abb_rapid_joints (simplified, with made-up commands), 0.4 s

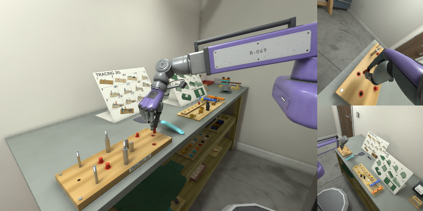R joints -11 78 33 38 -71 -84, 538 206 98, -1 0 -100, 9 100 0, 0, tips 15 39 122, 16 62 122, 6 33 76, -8 30 69, -17 31 61. Torso joints 704. Base. Camera 282 664 358, 43 -84 -32, -89 -46 -1
MoveAbsJ [-10.7,78.3,33.2,37.6,-71.4,-84.3], v10, fine, tool0;
g_MoveTo 0.0;
Set_thumb [14.9,39.4,121.8];
Set_index [16.1,62.0,122.2];
Set_middle [6.4,33.1,75.8];
Set_ring [-8.2,29.5,68.9];
Set_little [-17.2,30.8,61.1];
Set_torso [703.7];
Set_base [0.0,0.0,0.0];

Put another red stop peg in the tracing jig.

MoveAbsJ [-11.3,74.3,45.7,39.0,-69.4,-88.5], v150, fine, tool0;
Set_thumb [15.6,44.9,119.8];
Set_index [16.8,56.9,121.1];
Set_middle [6.4,32.8,75.3];
Set_ring [-8.4,29.3,67.9];
Set_little [-16.5,30.9,61.8];
Set_base [0.1,0.1,0.0];
